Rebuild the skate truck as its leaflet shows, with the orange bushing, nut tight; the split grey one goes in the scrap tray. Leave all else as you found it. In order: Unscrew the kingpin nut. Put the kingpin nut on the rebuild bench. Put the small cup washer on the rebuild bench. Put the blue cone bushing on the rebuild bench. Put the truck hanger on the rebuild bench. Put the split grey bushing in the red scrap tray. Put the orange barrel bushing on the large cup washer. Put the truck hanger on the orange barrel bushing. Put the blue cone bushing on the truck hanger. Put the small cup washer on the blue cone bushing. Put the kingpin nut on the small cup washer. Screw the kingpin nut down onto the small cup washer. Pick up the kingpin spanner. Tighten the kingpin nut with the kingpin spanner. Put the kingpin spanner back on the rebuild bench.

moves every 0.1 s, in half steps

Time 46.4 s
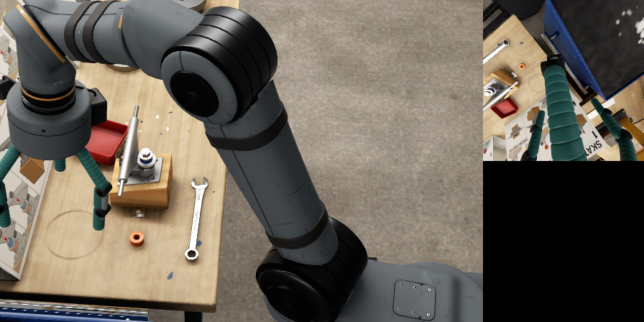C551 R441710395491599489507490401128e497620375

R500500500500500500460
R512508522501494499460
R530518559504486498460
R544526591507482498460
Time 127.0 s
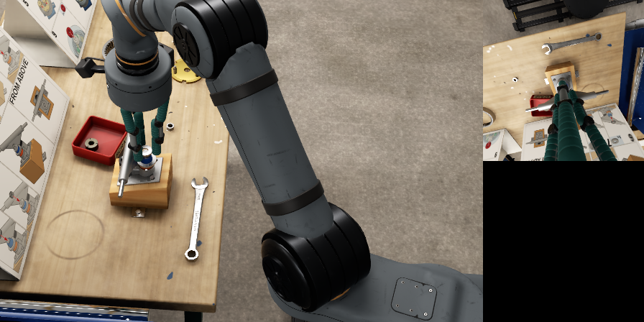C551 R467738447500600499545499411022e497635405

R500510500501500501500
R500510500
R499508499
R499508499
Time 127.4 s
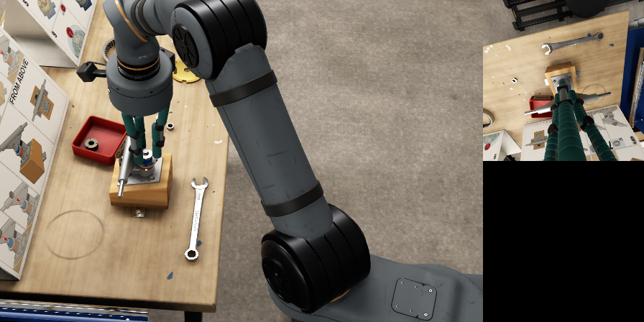C551 R467740447499600500545500411022e497636406

hold
hold
hold
hold
R500502500500500500510
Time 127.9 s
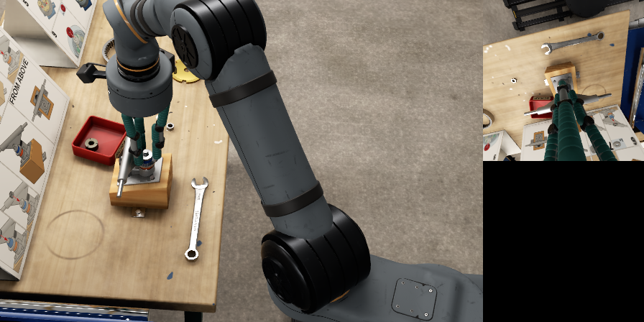C551 R467741447500600500545500411022e497636406

R500502500500500500504
R500498500
R497484500
R500470506
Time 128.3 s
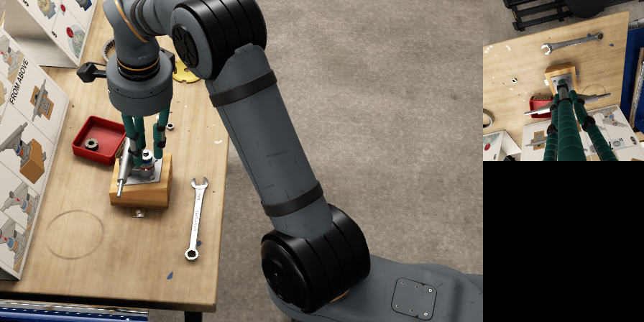C551 R467739447500600500545500411027e497636405

R505464524
R511470549
R516490584
R520512610
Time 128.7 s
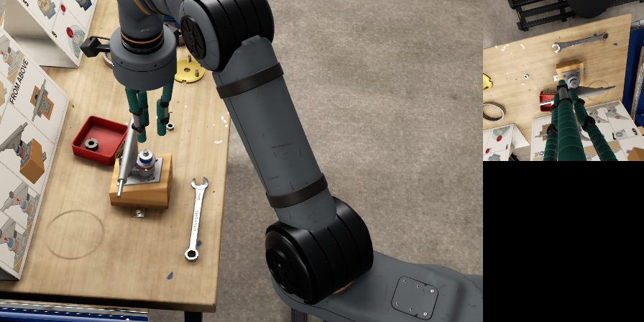C551 R469733457500600500545500411027e499637412

R523536618
R521556608
R517580590
R510594568
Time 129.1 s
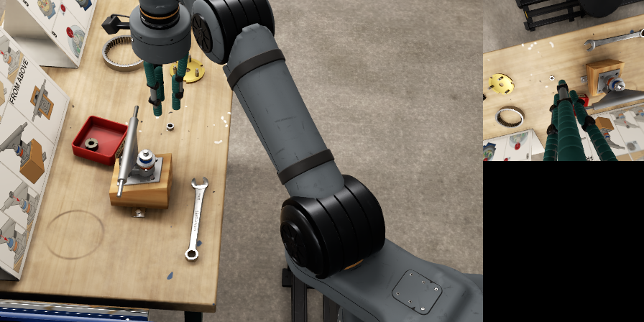C551 R473745480500600499545499411027e501655431

R507590542
R502570518
R499536507
hold
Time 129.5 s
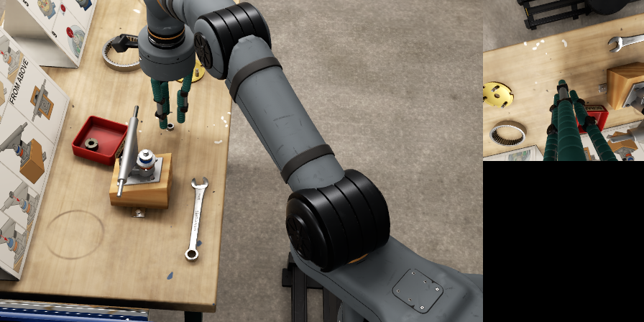C551 R474760485500600499545499411027e502667437

hold
hold
R500512500501498499500
R501524499
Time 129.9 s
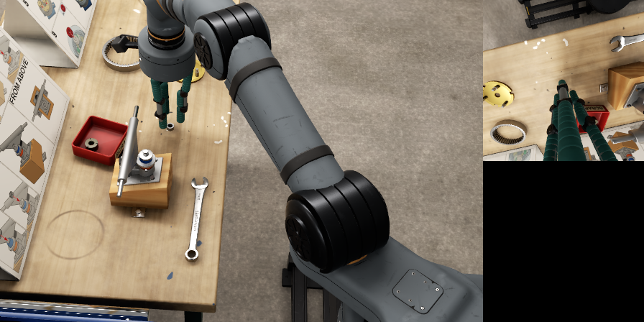C551 R474760485500600500546500411027e501667437

R501528499
R500524500
R499516501
R500512500
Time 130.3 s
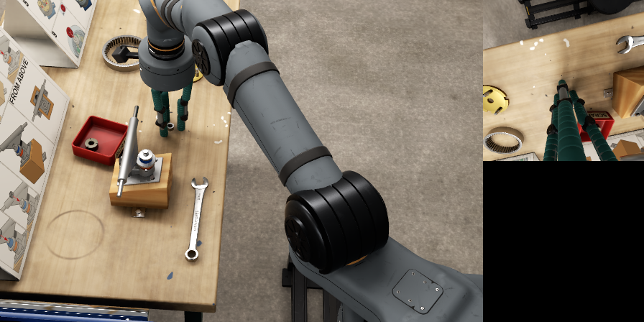C551 R474766485500600500546500411027e501670437

hold
hold
hold
R500504500500500500484
hold
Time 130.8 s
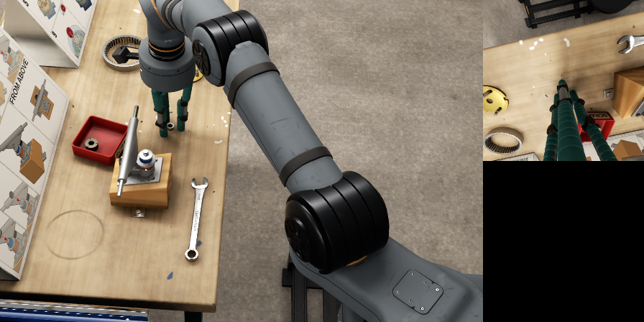C551 R474766485500600500546500411026e501670437

hold
hold
hold
hold
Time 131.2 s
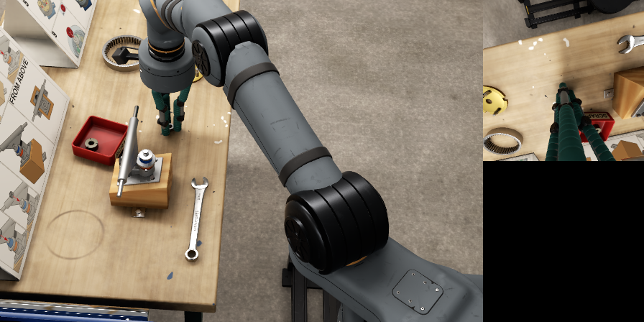C551 R474766485500600500546500411013e501670437

R500502503500500500497
R501502501500500500497
R501502501500500500497
R500502500500500500497
R500502500500500500497
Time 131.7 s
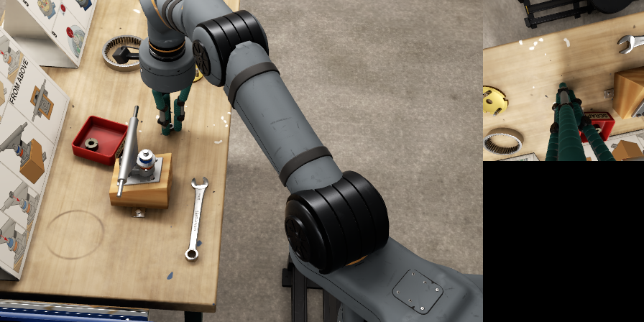C551 R474766485500600500546500411013e501671437

R500502500500500500497
R500502500500500500497
R500502500500500500497
R500502500500500500497
R500502500500500500497
R500496500500500500506
R500484500
R497456492500496500500
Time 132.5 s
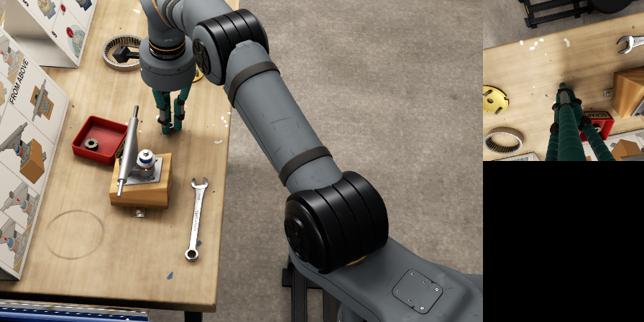C551 R474765485500600500546500411013e501669437

R495424473499488499500
R490404449500482497500
R485400425500480497500
R483406407499478499500
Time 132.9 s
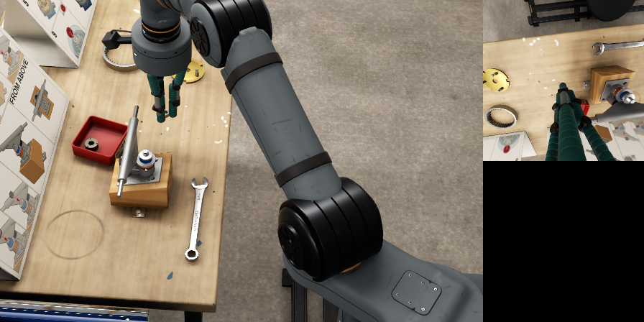C551 R472746476499600501556502417013e500651427

R483416399497478497500
R482434394497478497500
R480458396497480497500
R484492416497482497500
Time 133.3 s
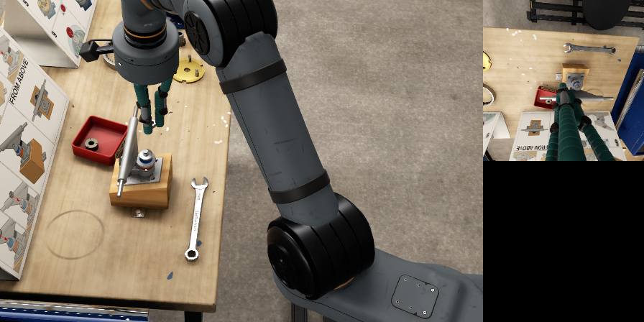C551 R468732454499600502569502427013e500634408

R489524448497486497500
R495534476
R498520493497498500500
hold
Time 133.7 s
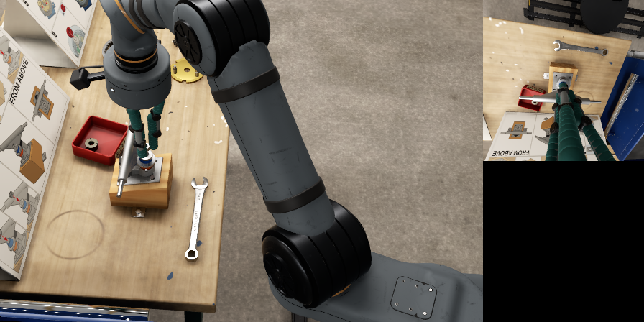C551 R467736447500600500573500432013e498634405

hold
hold
R499504499
R501508499
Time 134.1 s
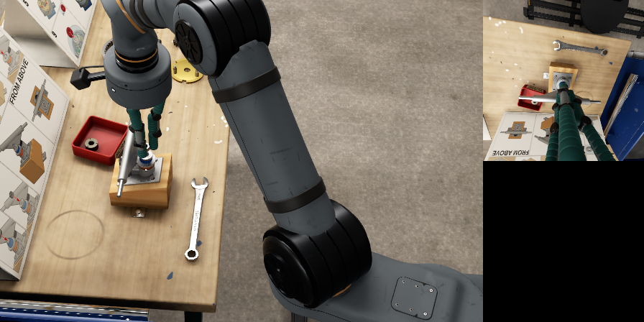C551 R467736446500600500573500432013e498634405

R501510499
R500510500501498501500
R500508500
R500508500500500500500
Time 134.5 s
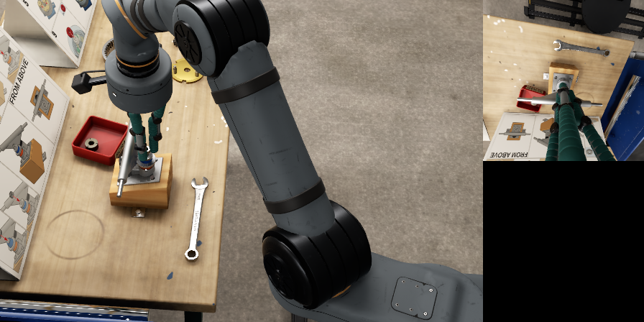C551 R467738447500600501574501432013e497634405

hold
R500500500500500500500
hold
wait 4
R500500497500540500500
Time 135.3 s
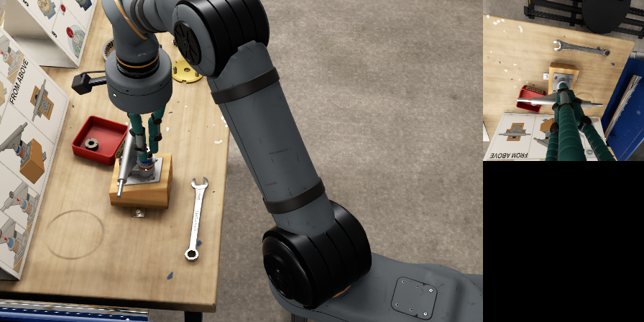C551 R467738447500600501574501432013e497635405

R500500497500572500510
R500500497500552500500
R501500499500518500500
hold
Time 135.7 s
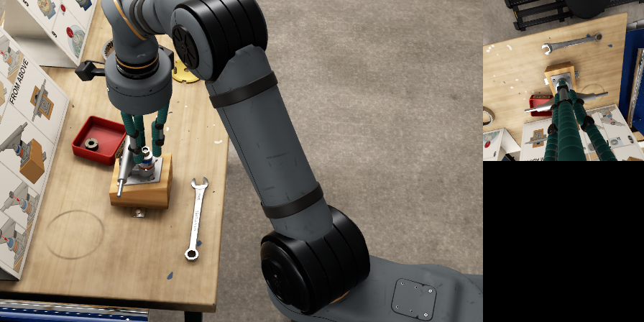C551 R467738446500600500546501411023e497635404

hold
R500502494
R504506490
R517504491
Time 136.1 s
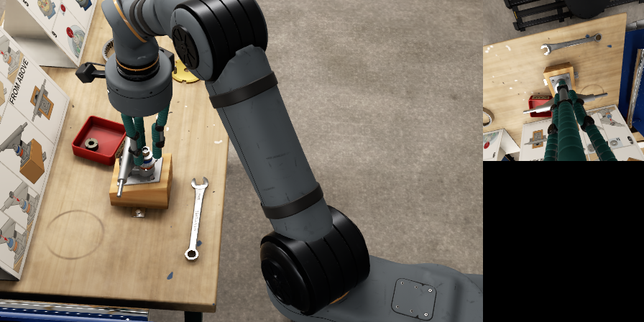C551 R467739445500600501546501411023e497635404

R531502496
R531502505
R516500509
R485500513
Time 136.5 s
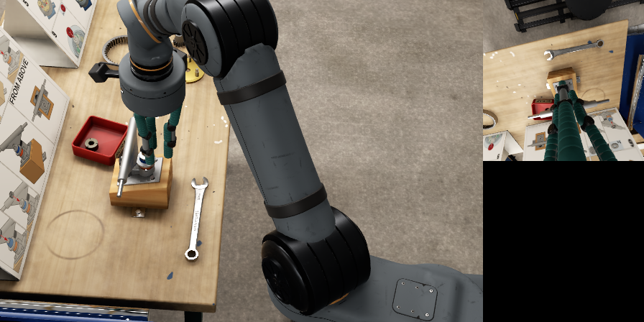C551 R472739447499600501546501411023e499634404

R469502507
R473502494
R491500483
R515500484
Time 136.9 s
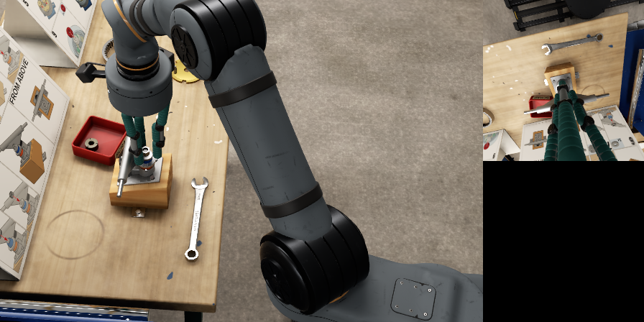C551 R467739445500600500546500411023e497635404

R531498496
R530500503
R514500511
R486500515
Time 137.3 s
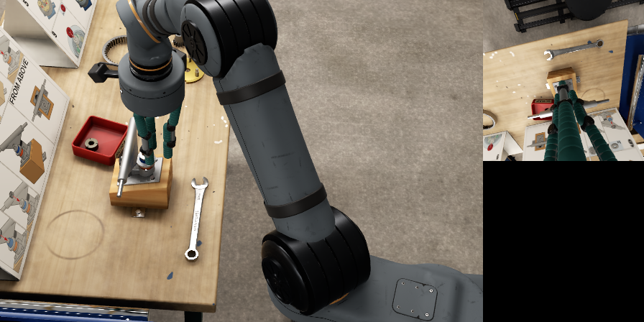C551 R472739447499600501546501411023e499634405

R469502507
R471500492
R490500485
R515500484
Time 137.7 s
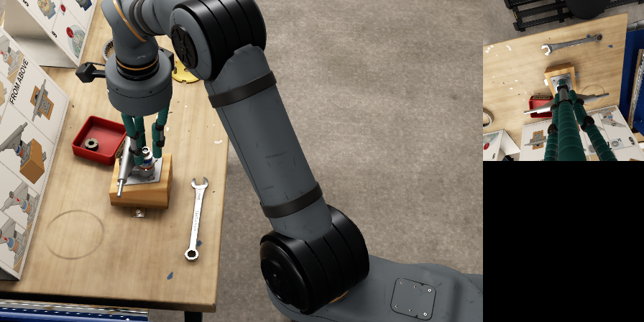C551 R467739446500600500546500411023e497635404

R532498495
R530500503
R513500510
R485500513
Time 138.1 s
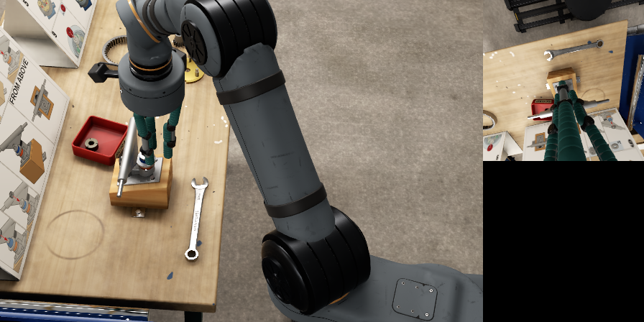C551 R472739447500600501546501411023e499634405

R469502507
R473500494
R490500485
R515500484
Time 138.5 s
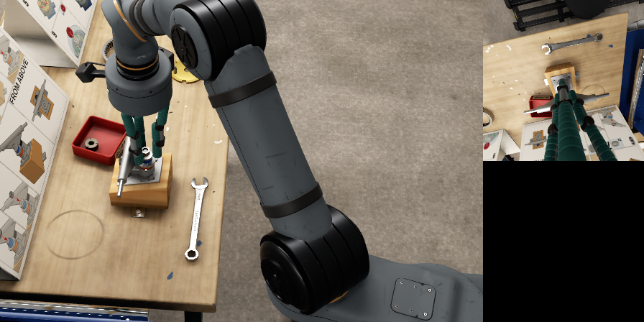C551 R467739446500600500546500411023e497635404

R532498495
R531498505
R513500510
R485500513
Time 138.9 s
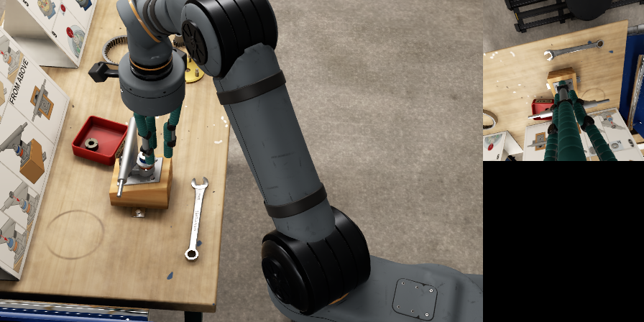C551 R472739447499600501546501411023e499634405

R468502505
R473500494
R490500485
R515500484
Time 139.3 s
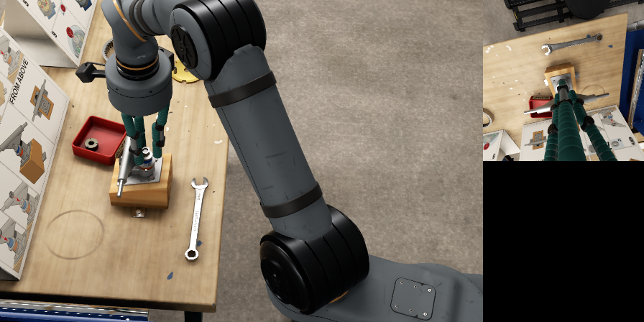C551 R467739446500600500546500411023e497635404

R532500495
R531500505
R513498510
R485498513
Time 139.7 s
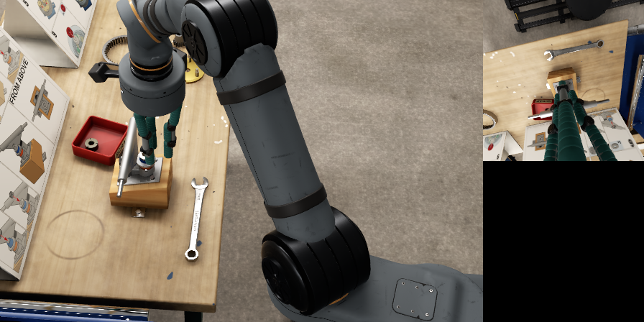C551 R472739447499600501546501411023e499634404

R468502505
R472502495
R491502483
R518500484
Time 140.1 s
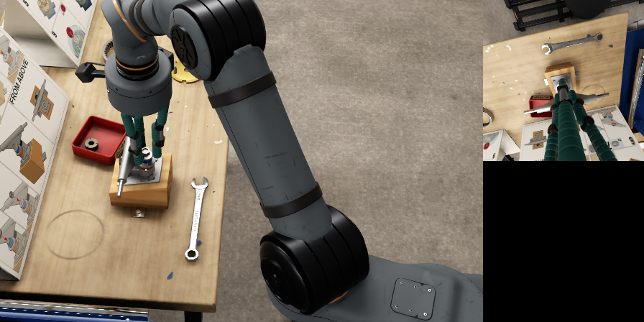C551 R467739446500600500546500411023e497635404

R532498495
R530500503
R513500510
R485500513
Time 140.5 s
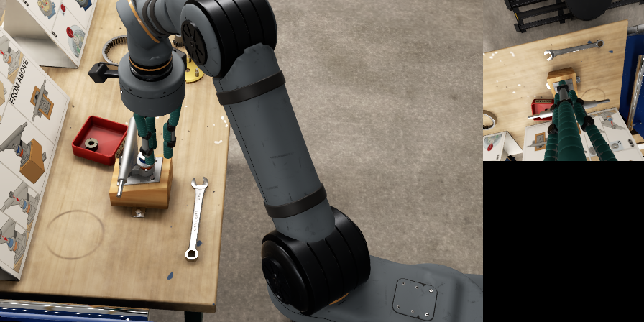C551 R472739447500600501546501411023e499634405

R469500507
R474500495
R491500483
R515500484
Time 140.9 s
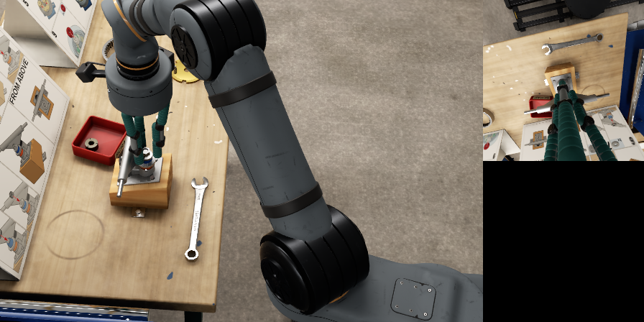C551 R467739446500600500546500411023e497635404

R531498493
R530500503
R513500510
R486500515
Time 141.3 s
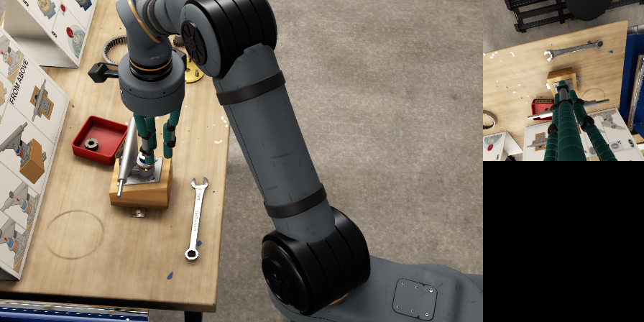C551 R472739447500600501546501411023e499634405

R469502509
R473500505
hold
hold
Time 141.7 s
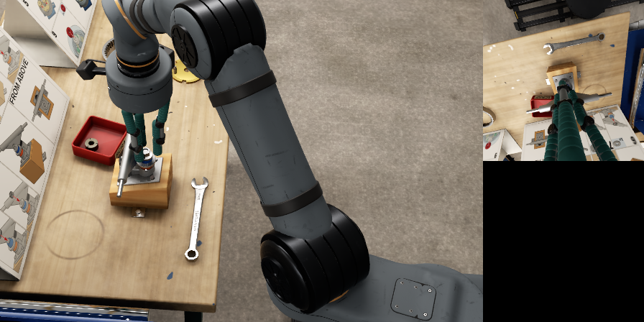C551 R467739448500600500546500411023e497636406

hold
R500500489
R502500480
R515500484
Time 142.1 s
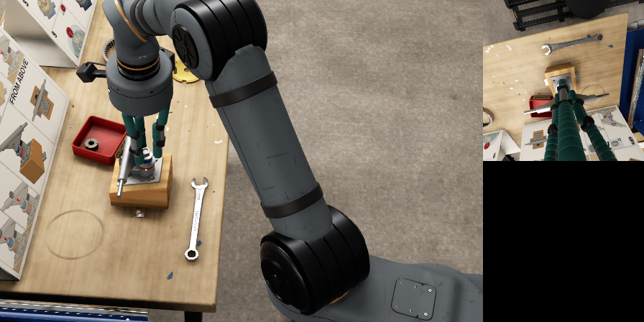C551 R467739446500600500546500411023e497635404

R530500495
R530500503
R513500510
R485500513
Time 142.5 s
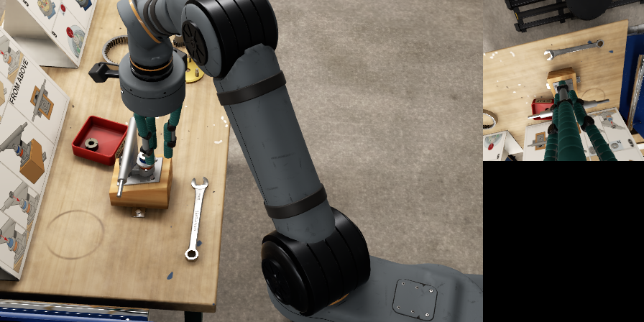C551 R472739447499600501546501411023e499634404

R469502507
R474500495
R490500485
R515500484
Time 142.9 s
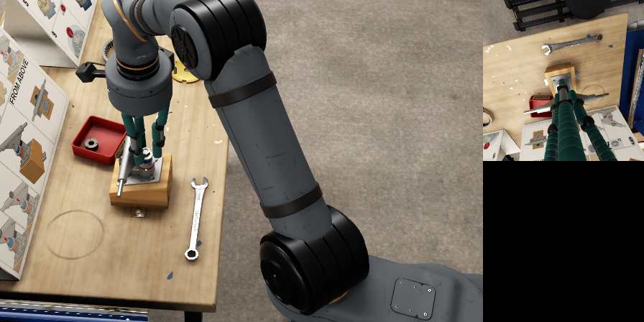C551 R467739446500600500546500411023e497635404

R532500495
R530500503
R513500510
R485500513
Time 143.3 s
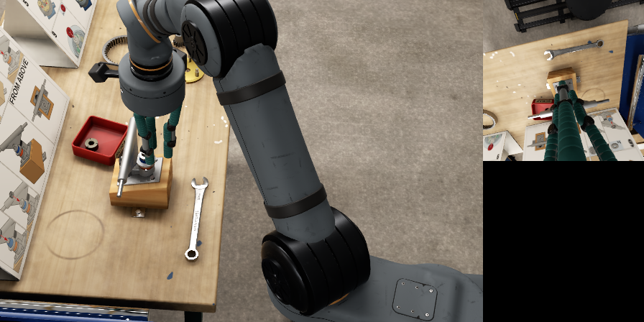C551 R472739447499600501546501411023e499634404

R469502507
R473500494
R490500485
R515500484
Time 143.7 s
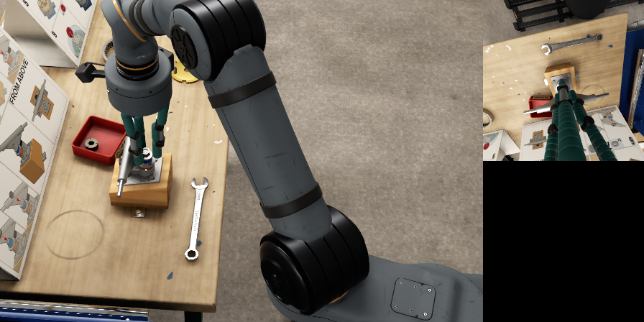C551 R467739446500600500546500411023e497635404

R532500495
R530500503
R513498510
R485498513
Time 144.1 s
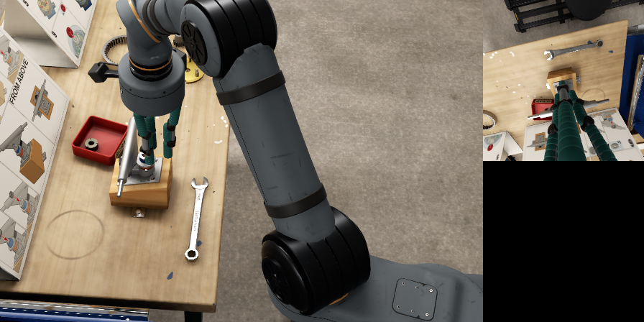C551 R472739447500600501546501411023e499634405

R469502507
R474502495
R493500485
R515500484
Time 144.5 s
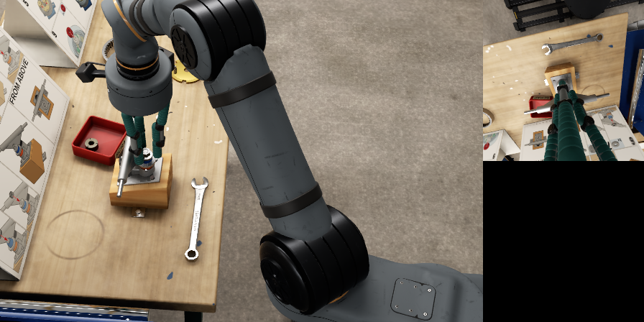C551 R467739446500600500546500411023e497635404

R531500493
R528500502
R512498511
R485498516
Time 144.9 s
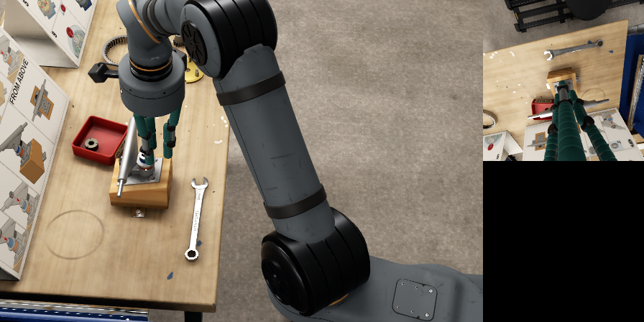C551 R471739447499600501546501411023e499634404

R469502507
R473502494
R491502483
R517500485
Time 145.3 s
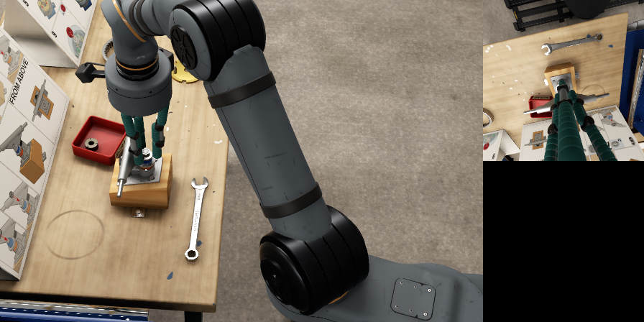C551 R467740446500600500546500411023e497635404

R532498495
R530500503
R513500510
R485498513
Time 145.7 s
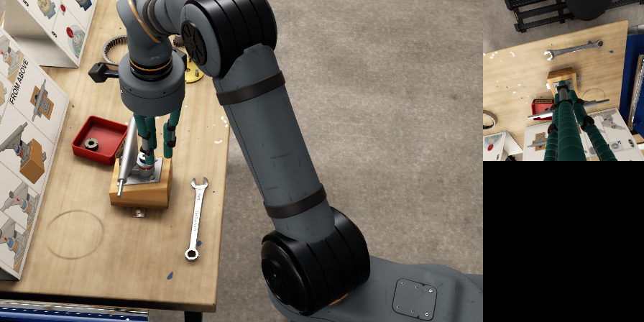C551 R472739447499600501546501411023e499634405

R469500507
R472500495
R483500486
R503500489
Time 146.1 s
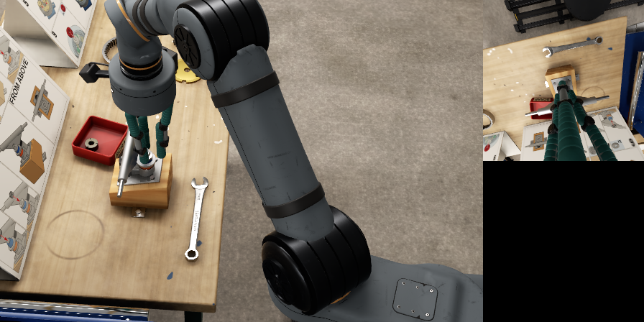C551 R468739446501600500546500411023e497635404

R522500491
R526500502
R516500509
R486500512
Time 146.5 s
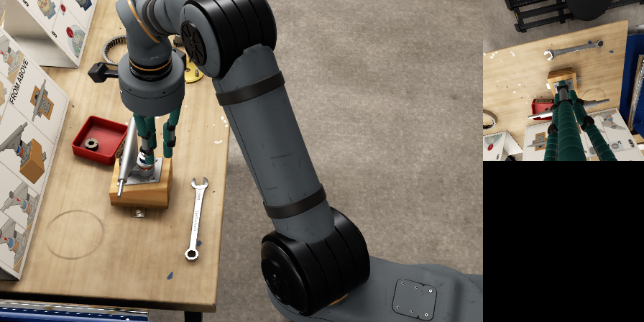C551 R472739447500600501546501411023e499634405

R469502507499500499506
R477498498
R493496496
R503498494
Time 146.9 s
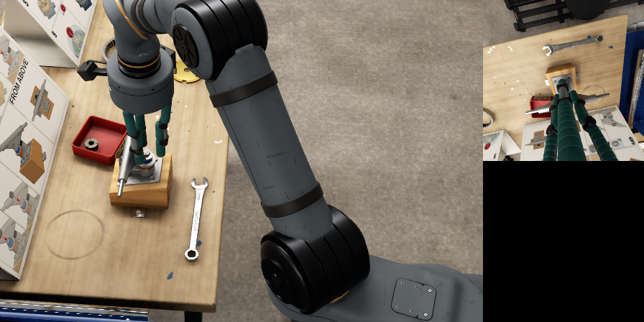C551 R468739447501600500546500411029e497635405

hold
hold
hold
R500484500
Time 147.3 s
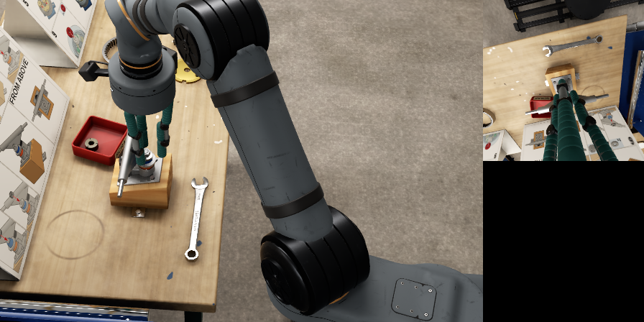C551 R468739446500600500546500411029e497635404

R503470497500500500512
R511464488
R522472474
R540488449
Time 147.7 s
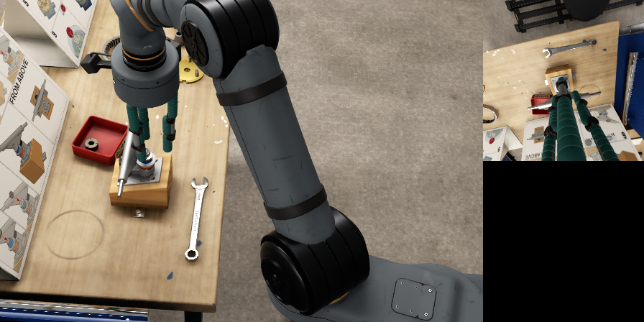C551 R471732444500600500546500411041e500630400

R555510431
R559536423
R556562429
R545584444
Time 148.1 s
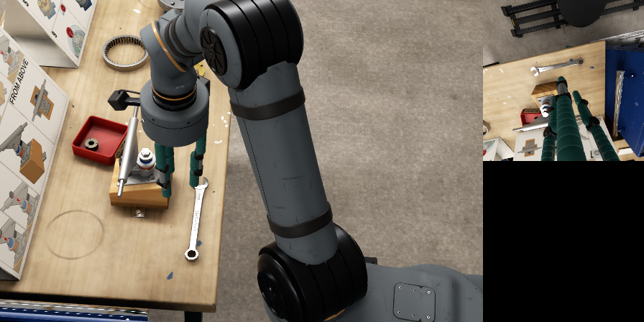C551 R483739428499600501546501411041e505625391

R533594459
R518584475
R507566490
R503536497
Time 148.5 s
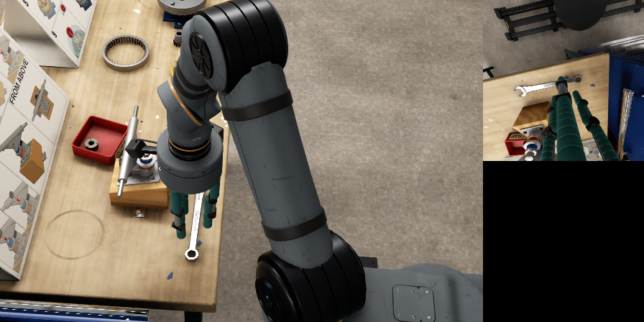C551 R488757422500600500546500411041e502632397

hold
hold
hold
R500514500500502500500
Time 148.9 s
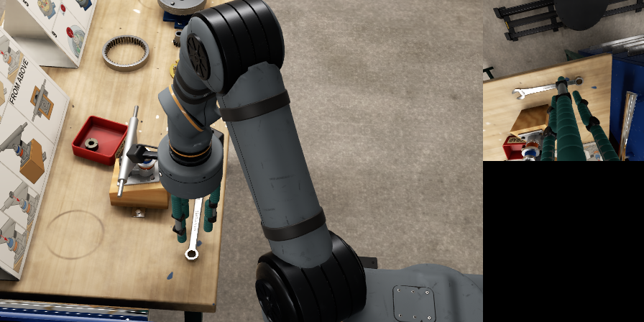C551 R488759422500600500546500411041e501633397

R501530499
R503532500
R501524501
R500516500
